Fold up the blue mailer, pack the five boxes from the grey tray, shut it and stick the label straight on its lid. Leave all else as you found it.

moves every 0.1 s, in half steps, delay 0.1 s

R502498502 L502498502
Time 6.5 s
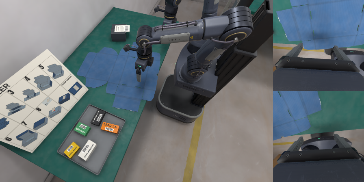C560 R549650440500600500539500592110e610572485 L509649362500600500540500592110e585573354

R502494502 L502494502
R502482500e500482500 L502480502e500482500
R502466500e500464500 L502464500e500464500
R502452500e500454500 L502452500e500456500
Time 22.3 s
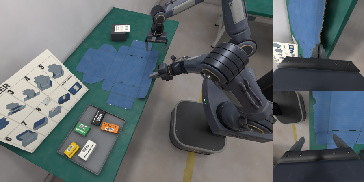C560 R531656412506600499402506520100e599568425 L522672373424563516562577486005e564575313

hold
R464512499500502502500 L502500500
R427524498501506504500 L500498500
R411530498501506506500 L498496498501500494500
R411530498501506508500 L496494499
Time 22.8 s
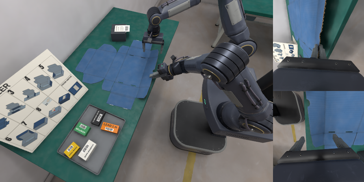C560 R524659412505600499403505522100e593572424 L522672373424564516562577486005e564575313

R417534497501506508500 L496494499
R425538500501506506500 L496494499501498496500
R446542503 L496494499499498494500
R464544503 L496494499
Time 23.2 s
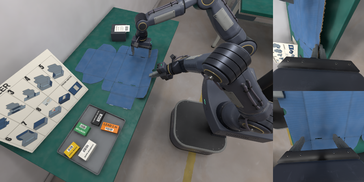C560 R506666411501600499404501527100e580584420 L521671373425565516563576486004e565574311

R474546503 L496494499
R482546504 L496494499501500496515
R490542503 L498496498501500496510
R496530501
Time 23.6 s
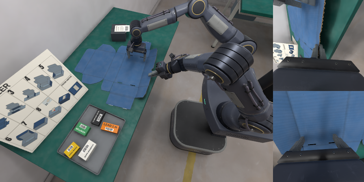C560 R499677412501600500404501527100e573594418 L520669373427566515564575486004e565573310

R500518500
L500498500
L496502503502502500500
L492506503502504502500
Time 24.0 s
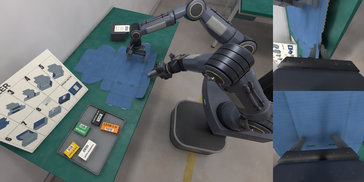C560 R499679412500600500404500527100e573595418 L520670373428567516566574486015e565574310

L488508504502504502500
L489508506502506502485
L489510506503506504500
R504510499 L491510505503506504500
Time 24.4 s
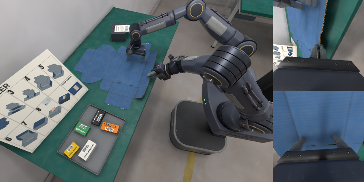C560 R499679412500600500404500527100e573595418 L518672373428567519565575484006e564575309

L491514505
hold
hold
R504504499500500500511
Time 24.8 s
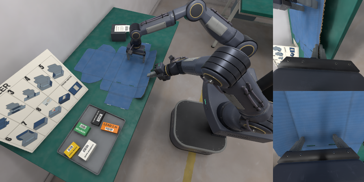C560 R499679412500600500404500527099e572596418 L518671373426564521562577483003e563575309

R504478501
R504448503
R506426513 L500512500501500494500
R509422523
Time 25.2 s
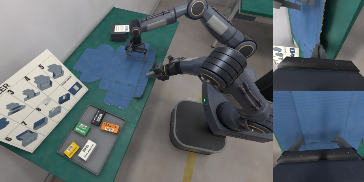C560 R499671414500600500404500527110e575591419 L516672374426563521561577483004e563576310

R512428531
R512436529
R509458519
R503484506
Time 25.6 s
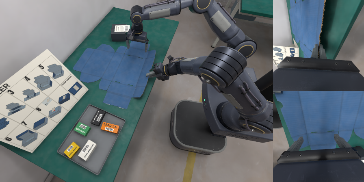C560 R501658420500600500404500527110e579586420 L516672374426563521561577483004e562576310

R502498500
hold
R504494501 L504506497
R519460520
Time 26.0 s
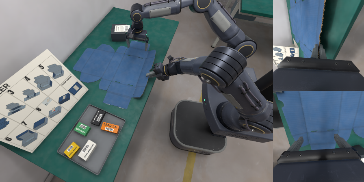C560 R501657420500600500404500527110e579586420 L516672374426563521561577483004e563576310

R534426540 L508504497
R543418551494504501500 L527484494501502496500
R545434549488508500500 L551462489
R542454541472518500500 L563448490499504496500
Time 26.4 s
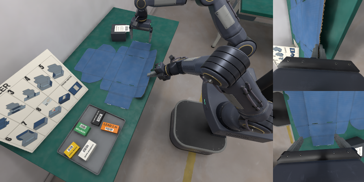C560 R509643430500600495405501530110e587579426 L521668373426564522561577483003e566572308

R534474526457528498500 L561446490500504498500
R530484526451534496500 L561446490500504500500
R529488524449536499500 L561444490500504500500
R530488526449536499500 L561444488500506500500
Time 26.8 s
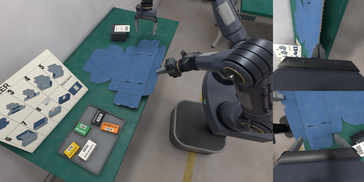C560 R515639435497595468412513546110e592580434 L532658371427564523561577481003e573565304

R530488528449536499500 L561444486500508500500
R528490527449534499500 L558448484500510500500
R526490527449534499500 L558448484502512500500
R518494526451534498500 L560448482502512500500
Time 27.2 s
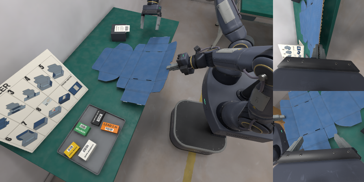C560 R521637441486577437426534559110e600584446 L545647369428564528559577477002e584557296

R513500524451534496500 L562448480502512502500
R507508521452530488500 L560450480500512502500
R501514524453526480500 L556452481500512500500
R493524521452524472500 L535468487500508500500
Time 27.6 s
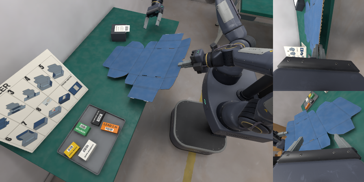C560 R522638448472549418446563556110e605594457 L559635364431563535556578472002e600551281

R488530518452522470500
R482536516452522470500
R480536515454522470500
R480536515454522470500 L502498498
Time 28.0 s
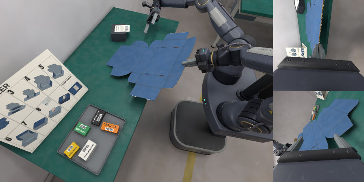C560 R519645452466525409472589536110e601611461 L561634364431563536556578471002e602551279

R478536517451522468500 L504498497502500500500
R478536519454522470500
R478538517456522472500
R480542501472514484500
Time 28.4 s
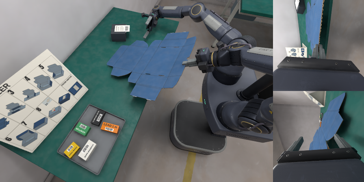C560 R514653456455503411497600505110e599626462 L561633364431563536556578471002e602551279

R483544480
R481530460
R475514447
R470502441
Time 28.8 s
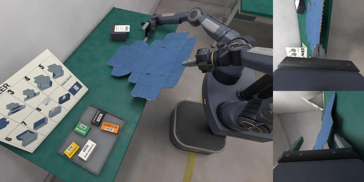C560 R510660451453500412500600500110e598631462 L561633364431563536556578471002e602551279

R470498439
R472498439
R472498443
R483498466
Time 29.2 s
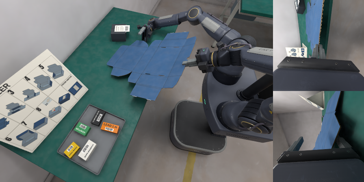C560 R503661438453500412499600500110e595627460 L561633364431563536556578471002e602551279

R496498488
hold
R502498498
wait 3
L501498496
hold
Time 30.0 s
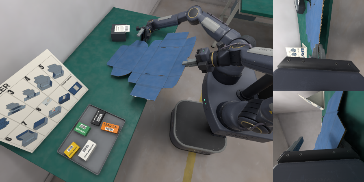C560 R502661436453500412499600500110e594626459 L561633364431563536556578471002e602551279

hold
hold
R501496496500500498460 L500518500495500493500
R501496496500500498460 L496538501492500485500
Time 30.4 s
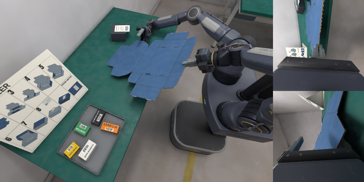C560 R502661436453500412499600500110e594626459 L561634364431563536556578471002e601551280

R502496498500500498460 L494548503489500481500
L494546503489500481500
L494546501489500481500
L494544501490500483500
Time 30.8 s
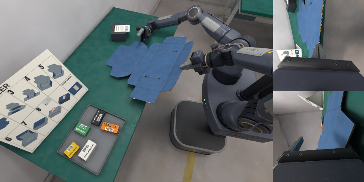C560 R502660436452501412501600500110e595626459 L560642365439573532564569466002e596552283

L498528498492500489500
R501498496500500500460
R501496496500500500460 L502500498498498498500
R502496498498500500460
